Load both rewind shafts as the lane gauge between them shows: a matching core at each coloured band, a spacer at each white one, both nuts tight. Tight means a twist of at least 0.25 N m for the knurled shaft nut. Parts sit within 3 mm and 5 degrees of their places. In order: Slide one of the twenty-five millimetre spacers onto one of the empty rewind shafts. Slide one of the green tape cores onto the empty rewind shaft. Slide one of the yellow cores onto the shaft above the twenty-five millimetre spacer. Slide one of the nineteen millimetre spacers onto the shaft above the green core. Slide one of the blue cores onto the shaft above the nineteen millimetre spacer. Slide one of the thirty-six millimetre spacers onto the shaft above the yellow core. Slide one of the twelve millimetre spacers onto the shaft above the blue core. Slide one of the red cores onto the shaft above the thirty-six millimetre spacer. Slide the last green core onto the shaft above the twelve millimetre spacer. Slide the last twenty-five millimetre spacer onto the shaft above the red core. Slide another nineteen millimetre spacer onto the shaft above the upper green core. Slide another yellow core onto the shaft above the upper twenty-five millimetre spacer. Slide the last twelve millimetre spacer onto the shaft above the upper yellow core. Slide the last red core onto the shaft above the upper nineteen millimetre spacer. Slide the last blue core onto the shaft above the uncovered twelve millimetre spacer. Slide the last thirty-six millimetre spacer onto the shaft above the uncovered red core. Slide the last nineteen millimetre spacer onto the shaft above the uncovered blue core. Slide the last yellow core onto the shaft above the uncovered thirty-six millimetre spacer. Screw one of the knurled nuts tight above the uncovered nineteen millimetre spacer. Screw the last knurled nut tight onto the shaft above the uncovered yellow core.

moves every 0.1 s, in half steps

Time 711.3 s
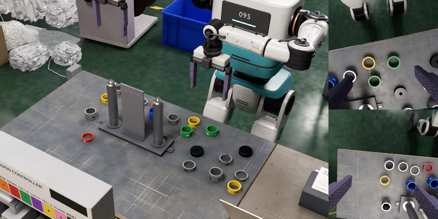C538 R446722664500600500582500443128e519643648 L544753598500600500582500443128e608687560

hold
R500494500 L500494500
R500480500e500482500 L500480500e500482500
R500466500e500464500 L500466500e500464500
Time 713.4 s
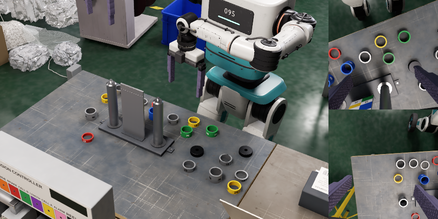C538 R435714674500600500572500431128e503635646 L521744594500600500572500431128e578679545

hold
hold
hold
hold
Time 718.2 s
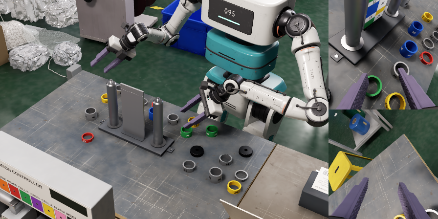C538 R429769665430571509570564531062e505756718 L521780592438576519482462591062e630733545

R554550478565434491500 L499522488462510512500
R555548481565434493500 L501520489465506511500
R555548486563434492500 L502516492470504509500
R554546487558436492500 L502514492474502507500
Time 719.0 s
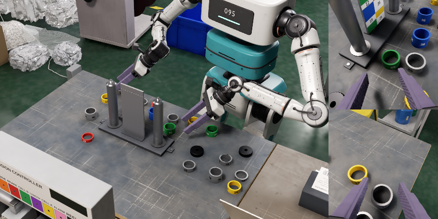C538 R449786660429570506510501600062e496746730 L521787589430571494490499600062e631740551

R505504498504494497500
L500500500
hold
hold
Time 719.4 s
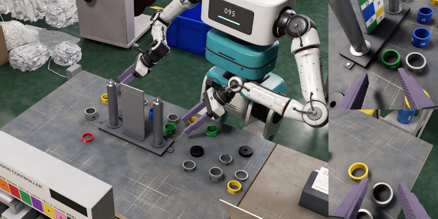C538 R449787660430571506508500600062e496745731 L521787589429571493490500600062e631740551

R500516500500500500500 L496496500500496500500
R500530500 L490490502500490500500
R500532500 L480488503500482500500
R502526501500500500495 L474490502500474500500
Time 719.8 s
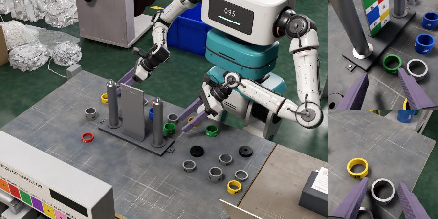C538 R449792660429571506508500600062e497746731 L518785589430571486480500598062e627743553

R502516501 L471494503500468500500
L474496502500466500500
R500502500500500500495 L476498503500464500500
L479500505500464500500
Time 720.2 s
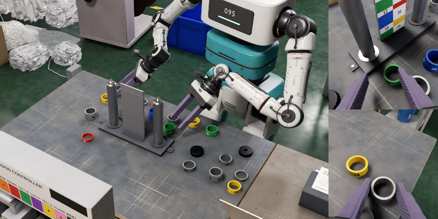C538 R450794660429570506508500600052e498746731 L512784590437571469455499589062e614752564

R500500500500500500495 L479502505498466499500
R500498500 L478504507498466499500
R499486497500500500495 L478508507500470500500
R497468494 L478510507500474500500
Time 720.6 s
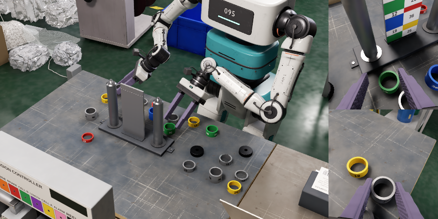C538 R449792659429571506508500600046e498746730 L508785591447571454434500575062e602757576

R494444481500496500495 L483508502500480500500
R490426468500492500504e477500475 L489508503500488500500
R483416455500486500500e471500465
R478414446500480500500
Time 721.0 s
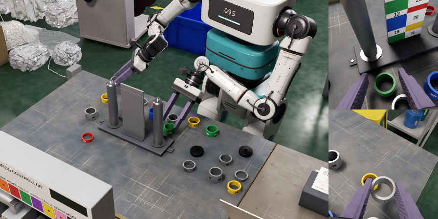C538 R447777653429571501502500600046e492746725 L506787592451571449428500570062e596758582

R478416439500476500500 L500500500
R476420433500474500500
R478422430499470502500
R481422429499466502500
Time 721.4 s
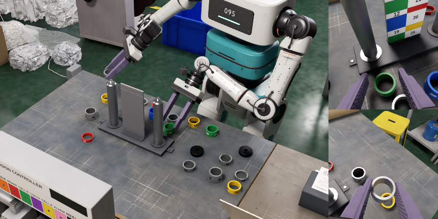C538 R442757636431571485478499598046e482743715 L506787592451571449429500570062e597758581

R485420429498464499500
R491420430498466499500e465480450
R509424430500470500500
R527426431499472502500
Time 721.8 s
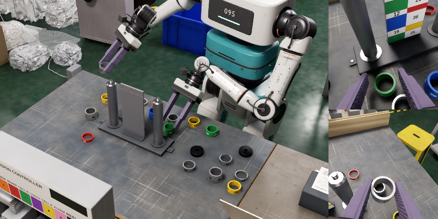C538 R442739620437571468455500589046e474738703 L506787592451571450429500570062e597758581

R536440426499476502500
R536458422500480500500
R526484423498486499500
R515504431498490499500e509504448
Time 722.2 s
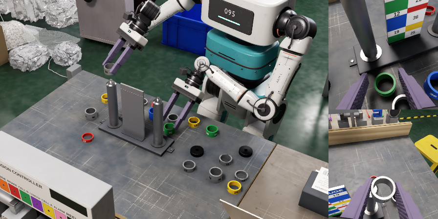C538 R449733604442571460443500582046e471734686 L506787592451571450429500570062e596758581

R507514452
R503516472
R500510487
hold
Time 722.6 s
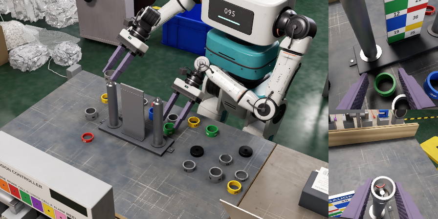C538 R449735598442571459442500581046e472735681 L506787592451571450429500570062e597758581

hold
hold
R499514502
R500528504
R501532503
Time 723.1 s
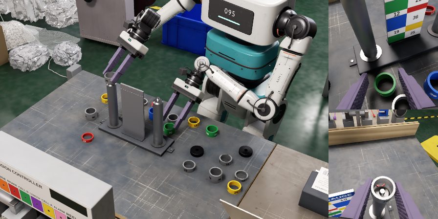C538 R449737598442571459442500581046e473736683 L506787592451571450429500570062e597758581

R499534502
R500548500
R500566500
R500582500
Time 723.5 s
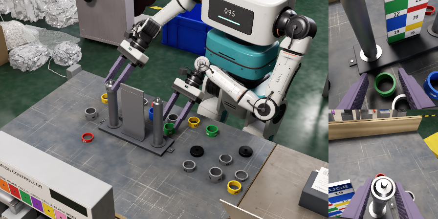C538 R449749598442571459442500582046e476740689 L506787592451571450429500570062e597758581

R500592500e527530539
R500596500e531530536
R500596500e528526533
R500596500
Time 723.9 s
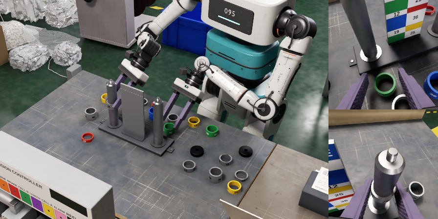C538 R449768598442571459442500581046e482746697 L506787592450571450429500570062e597758581

R500592500
R501576503
R501556503500500500516 L498502499
R500532500 L498516499
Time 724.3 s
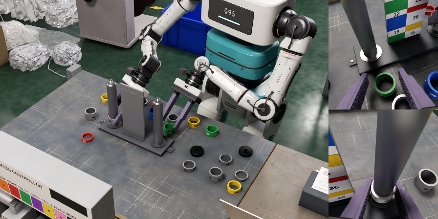C538 R449787598442570459442500581046e486750701 L505787592451571450429500570062e597758581

R500514500 L498530499
L501532498
L500526500500500500495
L500516500
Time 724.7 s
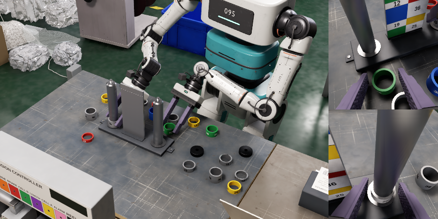C538 R449789598442571459442500582062e486750701 L505793591451571449429500570062e598758582

R502498501
R508492506
R519482512 L500500500500500500495
R534464522
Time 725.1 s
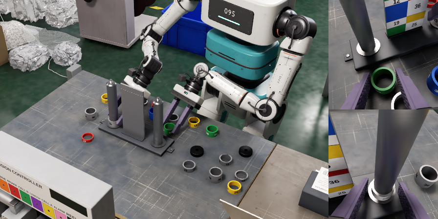C538 R451787600442571459442500581062e486750702 L505794592451571450429500570052e598759582

R546446528 L500498500500500500495
R549430528501498498500e499498506 L500486500
R546420520501496498500 L498468499500500500495
R540412510504496497500 L496442500500504500500
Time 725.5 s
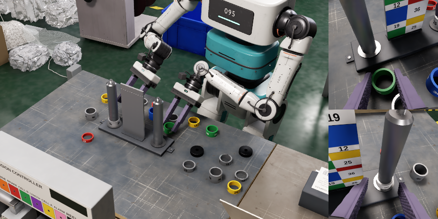C538 R462772605443571458441500580062e485749703 L505790591450571450429500570046e597758581

R532408499505494494500 L493418501500508500500
R526406489506494492500 L492404503500512500500
R522404480505492494500e478480412 L488400505500514500495
R518406469504490497500e479472410 L486398506500518500500
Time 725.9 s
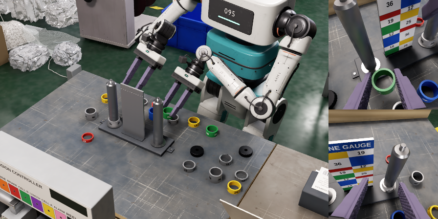C538 R467754604448575458437500578062e480745688 L504773592447571454434500575045e591754578

R516408461500490500500e458442424 L486398502500522500500e463472485
R509414448495490504500e454430438 L487398495500522500500
R500424439494490508500e462432447 L488398489500520500504
R487442430495490506500e463428463 L490402477500516500500
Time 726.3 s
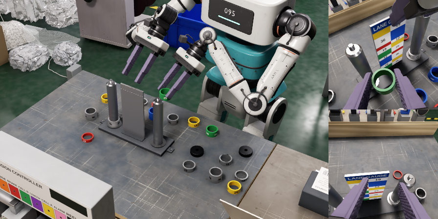C538 R470732592450572452431499572062e472732673 L500747591440571464449500586045e582746574

R471460426496492503500e471436474 L492410464499512502500
R460478430497494501500e487462477 L489432452499510502500
R459492436 L487458443500508500500
R468500454 L480488438
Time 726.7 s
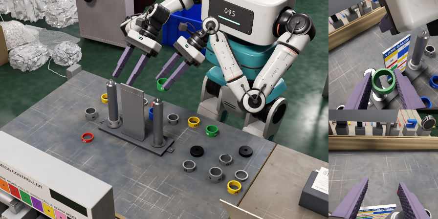C538 R462727577451571450428499569062e468721667 L498732581437571470456500590045e578739567

R480502474 L477510441499502502500
R492504489 L480518456
L487516473
R500502500 L495510488
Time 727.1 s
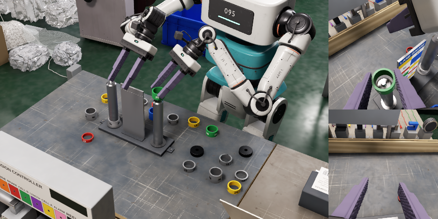C538 R460727573451571449428500569062e468721665 L494735571436571470457500590045e583739563

hold
hold
hold
L500510500
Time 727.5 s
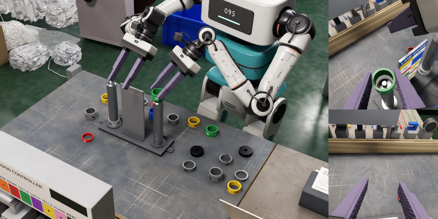C538 R460727573451571449428500569062e468721666 L494735571436570470457500590045e584739563

L500520500
L500526500
L500532500
L500548500e526526511
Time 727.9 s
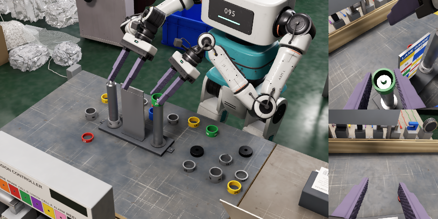C538 R460727573451571449428500569062e468721666 L494741571436570470457500590045e587742563

L500566500
L500582500
L500592500
L500596500
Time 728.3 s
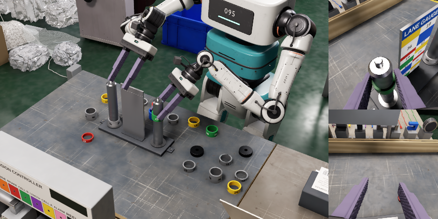C538 R460727573451571449428500569062e468721666 L494761571436570470457500590045e596749566

L502596501e544530520
L500596500
L499592502
L502576501
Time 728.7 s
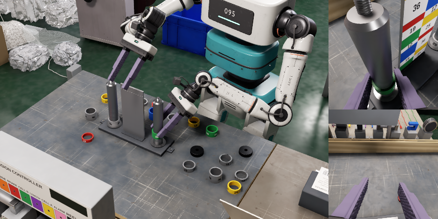C538 R460727573451571449428500569062e468721665 L494782571436570470457500590045e605754569

R502500501 L502556501500500500517
R512498506500498500500 L500532500
R528498512501494498500 L500514500
R551502527502488496500
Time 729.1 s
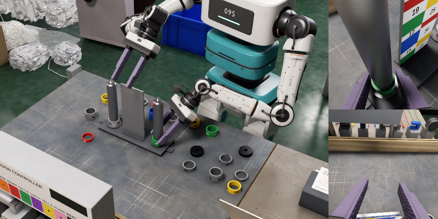C538 R463727575452571448426500567062e468721666 L494788571436570470457500590051e608756571

R571510541504484497500
R578522550504480497500e488500536
R580540550507476495500e479486550 L502498501
R577556542510472494500e485498551 L511496506501500498500
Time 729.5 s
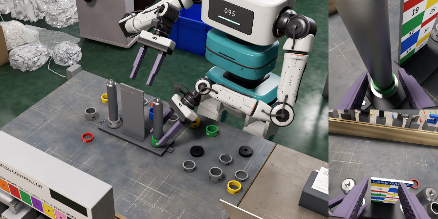C538 R481733586464574443415500553062e466721674 L494788571436571470457500590062e608756571

R575570530510468494500 L527494509502502496500
R570576516510466494500 L554488512503506495500e538500488
R564574506509466496500 L578482511505512491500e555494477
R560572502509466496500 L589478494505516487500e564480459
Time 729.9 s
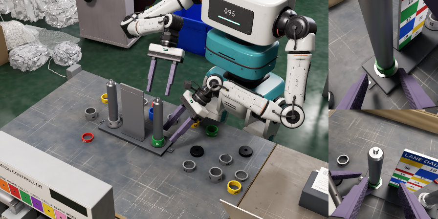C538 R497750589482579442405500530062e467727682 L508785573438575476463500593062e616755568

R557572503508466497500 L592482476507518483500e569464450
R556572504508466497500 L589488458506514480500
R560572506508464497500 L588494449506508480500
R562574514507466499500 L588502444505506482500
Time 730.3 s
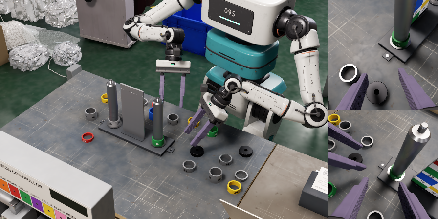C538 R510766590498583444400500503062e469731686 L528782564447583484472500596062e631746557

R566574525507468499500 L585510445505504487500
R568572533506470501500 L587516450503502490500e589450485
R568570538506474501500 L586520457e594446497
R561562539504478500500 L581522466e589442501
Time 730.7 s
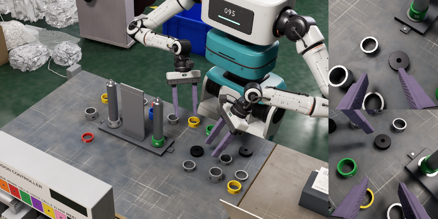C538 R525782598509586449402500482062e473737690 L547786553452586486473500596062e651734553

R552550538504482500500 L570520473
R536534530503488499500 L549514483
R520520517503494499500 L530508491
R510510507 L513504496
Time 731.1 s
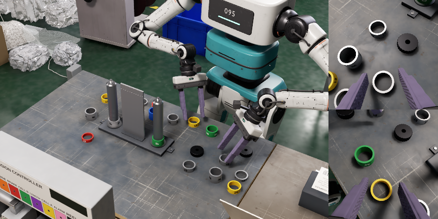C538 R532789603513587452403500474062e475740693 L557789550452586486473500596062e663723553

R504504502500498500500
hold
hold
R498512499 L501514498
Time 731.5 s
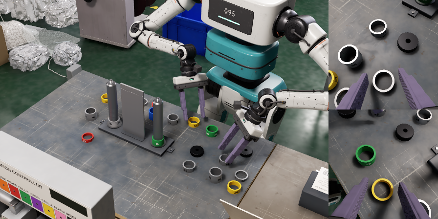C538 R532789603514586452404500473062e475740693 L557789550452586486473500596062e664723553

R498522499 L502526496
R500524500 L503526499
R500518500500500500495 L500518500500500500495
R500512500 L500512500
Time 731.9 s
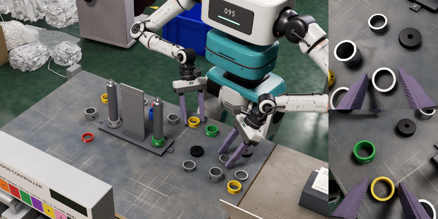C538 R532794603513587452404500473062e476741695 L557794550452587486473500596062e664725554

hold
R500502500500500500495 L502502501
R500500500 L500500500500500500495
R500500500500500500495 L500500500
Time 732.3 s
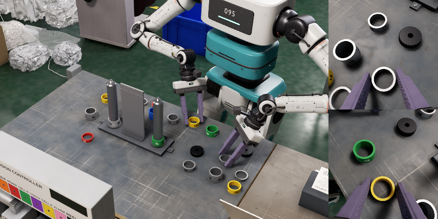C538 R532795603513587452404500473048e476741695 L557795550452587486473500596052e664725554

R500498500 L500498500500500500495
R498486499500500500495 L497486501
R491470500 L490470502500500500495
R472450497500502500495e484480501 L474448507
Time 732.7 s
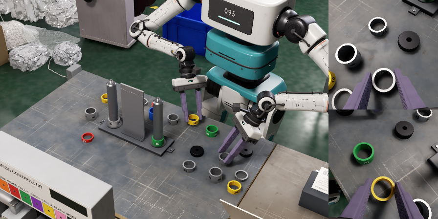C538 R530790603513587452404500473046e475740694 L556790550452587486473500596046e663724553

R455432495500504500500 L456428511
R440426494500508500495 L443420513
R429426493500514500500 L436420514500500500495
R425428493500518500500 L431422516
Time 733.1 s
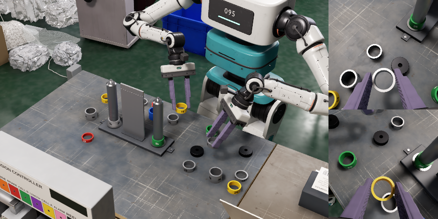C538 R516773602509586451402500481046e468731695 L542772553452587486473500596046e650730549

R422430493500522500500 L430422518500500500504e393526480
R420432494500526500500 L433422517e392514482
R418434493500528500500 L435420516e390496481
R418436493502530501500 L437418517e393480480
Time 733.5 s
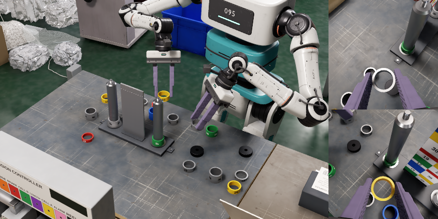C538 R498758601500587450400500502046e464721697 L527754557452587487473500596046e625733544

R415436494502532501500 L438416520e404450473
R417434495499530502500 L439418522e415426469
R418434498499528502500 L435424525e417420477
R416434501500526500500 L427438532e416432492
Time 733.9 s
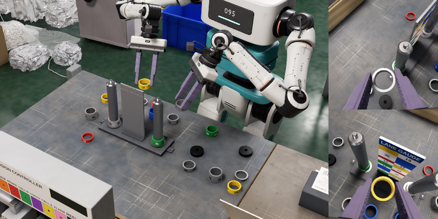C538 R480743600488587452403500524046e461714697 L513737562452587486473500596046e604718539

R415436503500524500500 L420454537501502503500
R414446500499522502500 L419478539
R412460495499518502500 L427502536
R415484490500514500500 L451514524
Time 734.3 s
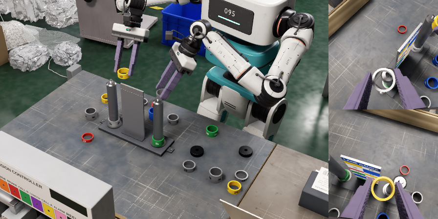C538 R463733600482587454407500537046e459707697 L498733570452587487474500596046e586711543

R427504489500510500500 L474516511
R451514490 L489510503
R472518497 L497504501500500500500
R487512500
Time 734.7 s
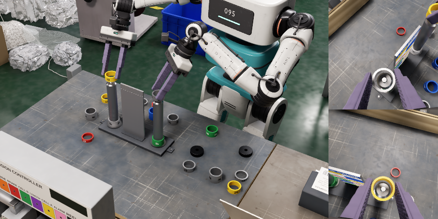C538 R450736598480587455409500541046e459708697 L494736571452586487474500596046e584712545

hold
hold
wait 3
R503498499
hold
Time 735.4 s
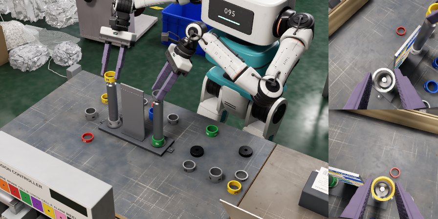C538 R450736598480587455409500541046e459708697 L494736571452587487474500596046e584712545

hold
hold
R500514500 L499508502
R498528499 L497518501
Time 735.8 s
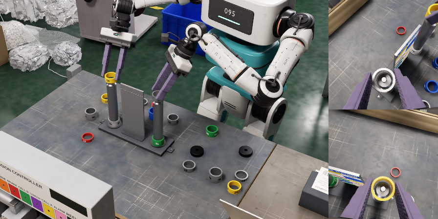C538 R451737598480587455409500541046e459708697 L494736571452587487474500596046e584712545

R498534499 L497526501
R497534501 L498530499
R500544500 L500542500
R502558501 L500558500
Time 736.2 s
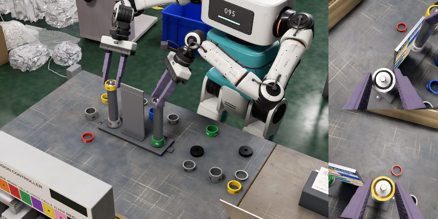C538 R450747598480587455409500541046e460711699 L494746571452587487473500596046e586716545

R500572500 L500572500
R500580500 L500580500
R500584500 L500582500
R500582500 L500582500
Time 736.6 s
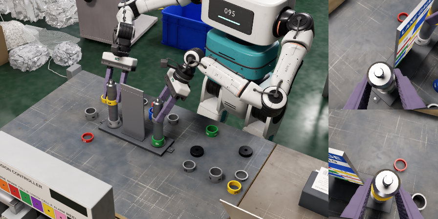C538 R450763598480587455409500541046e462717703 L494761571452587487474500596046e590724547

R500582500 L500584500
R500580500 L500580500e519538516
R500566500 L500566500
R500548500499500502516 L502548501500500500516
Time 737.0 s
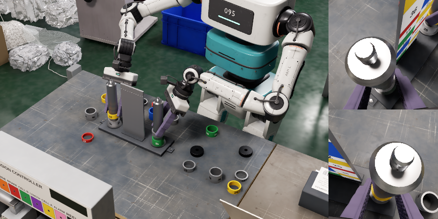C538 R450781598479587454409500541046e465723704 L494780571452587487474500596046e594731550

R500528500 L500526500
R500512500 L500512500
hold
hold
